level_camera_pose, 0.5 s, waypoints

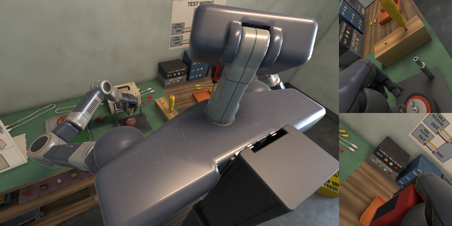R 278 468 743, 0 100 0, -49 0 87, 36, tips 16 13 124, 20 64 127, 4 64 126, -13 55 122, -28 56 109. L -155 674 615, 1 100 0, -79 0 -61, 6, tips 15 -32 124, 16 -61 125, 6 -44 74, -10 -40 66, -22 -39 59. Base. Camera 789, 6 73 68, 100 -8 0
R570617436500600500451500587036t500500500i500500500m500500500r500500500l500500500 L461668404501600500421500439006t500500500i500500500m500500500r500500500l500500500 B500500500

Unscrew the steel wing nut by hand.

R570617436500600500451500587021t502536491i500477492m501487494 L462672405500600500402500519005i500499500
